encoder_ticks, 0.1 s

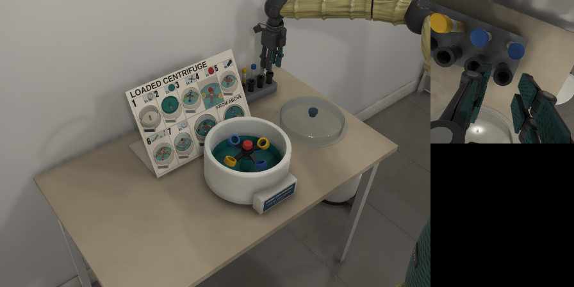R joints 144 65 19 74 114 78 29, 697 -788 135, -1 0 -100, -58 -81 1, 37. Torso joints 507. Base. Camera 508 734 1146, 19 -70 -69, -96 -27 1
3682,2790,2268,2889,3348,2935,2376,37,507,0,0,2048

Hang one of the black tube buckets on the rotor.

3663,2795,2268,2884,3353,2919,2390,37,507,0,0,2048
